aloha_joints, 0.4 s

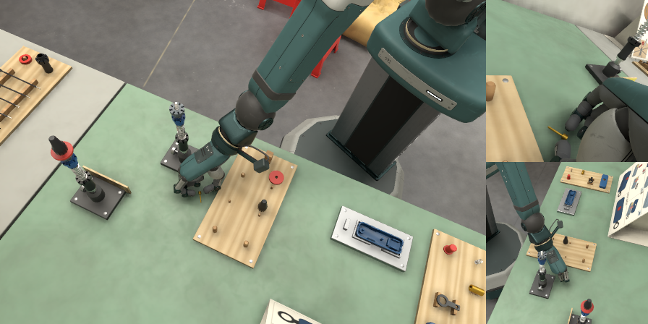R joints 11 46 104 -13 21, 671 -88 -4, 17 19 -97, 89 -45 7, 7, tips 17 31 106, 18 63 108, 7 44 74. Torso joints 587. Camera 831 161 718, -35 -30 -89, -75 66 7
[0.185, 0.808, 1.822, -0.234, 0.362, 0.07, 0.017, 0.031, 0.106, 0.018, 0.063, 0.108, 0.007, 0.044, 0.074, 0.587]

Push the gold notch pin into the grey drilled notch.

[0.185, 0.810, 1.821, -0.237, 0.362, 0.00, 0.017, 0.035, 0.107, 0.018, 0.056, 0.108, 0.007, 0.044, 0.074, 0.587]
